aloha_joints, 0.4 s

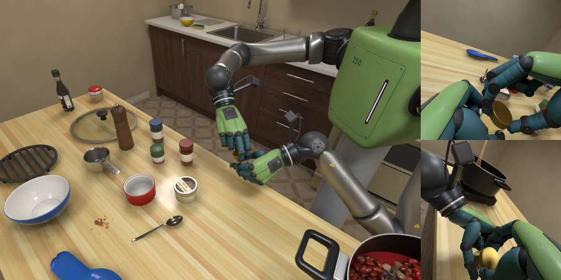R joints 76 32 -76 98 108 -56 -30, 478 33 132, -12 21 -97, 4 98 21, 31, tips 14 24 124, 25 68 125, 6 71 125, -10 43 56, -22 42 51. L joints 8 14 -37 131 -20 -74 105, 493 39 93, 58 -64 -51, -73 -68 2, 18, tips 16 -16 123, 17 -51 125, 6 -45 61, -10 -43 56, -22 -42 51. Camera 694 518 581, -20 -76 -61, -97 23 2
[0.139, 0.238, -0.639, 2.293, -0.341, -1.292, 1.830, 0.19, 0.016, -0.016, 0.123, 0.017, -0.051, 0.125, 0.006, -0.045, 0.061, -0.010, -0.043, 0.056, -0.022, -0.042, 0.051, 1.321, 0.560, -1.332, 1.704, 1.881, -0.985, -0.517, 0.32, 0.014, 0.024, 0.124, 0.025, 0.068, 0.125, 0.006, 0.071, 0.125, -0.010, 0.043, 0.056, -0.022, 0.042, 0.051]

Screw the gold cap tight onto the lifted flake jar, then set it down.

[0.135, 0.232, -0.646, 2.296, -0.366, -1.296, 1.834, 0.03, 0.019, -0.049, 0.115, 0.024, -0.019, 0.108, 0.006, -0.045, 0.062, -0.011, -0.043, 0.055, -0.022, -0.042, 0.051, 1.329, 0.561, -1.341, 1.707, 1.862, -0.977, -0.485, 0.17, 0.024, 0.058, 0.110, 0.022, 0.052, 0.120, 0.005, 0.052, 0.118, -0.010, 0.043, 0.056, -0.022, 0.042, 0.051]
